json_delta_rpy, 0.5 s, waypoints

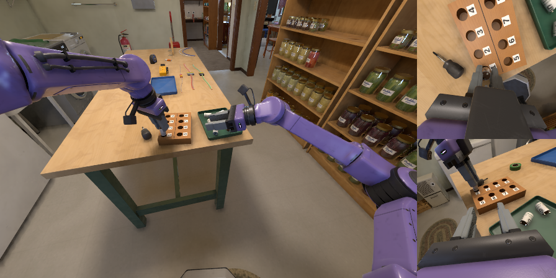R 573 -34 89, 24 91 -33, 97 -26 -1, 45. L 580 146 73, 23 -13 -97, -50 -87 0, 19. Camera 133 -4 411, 74 -3 -68, -5 -100 0

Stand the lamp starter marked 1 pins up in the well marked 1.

{"right": {"position": {"x": 0.0, "y": 0.1, "z": 0.0}}, "left": {"position": {"x": 0.4, "y": 0.7, "z": -15.3}, "grip": 0.00}}
